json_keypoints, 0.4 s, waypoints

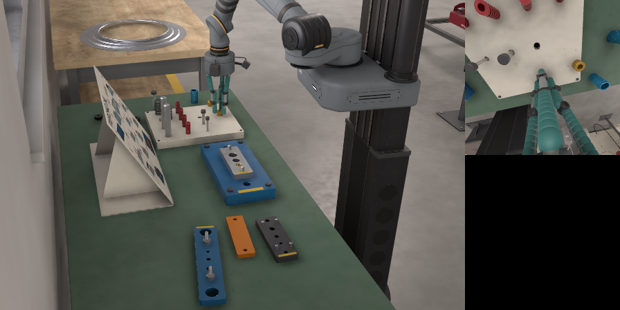R 353 -279 50, 0 0 -100, 57 -82 0, 20. Base. Camera 685 1518 879, -18 -86 -48, -98 20 1
{"arm": {"points": [353.0, -278.9, 169.7, 341.8, -262.4, 49.7, 364.5, -295.2, 49.7]}, "base": [0.0, 0.0, 0.000]}

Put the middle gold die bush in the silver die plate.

{"arm": {"points": [352.8, -279.2, 169.7, 343.4, -265.5, 49.7, 362.5, -293.0, 49.7]}}
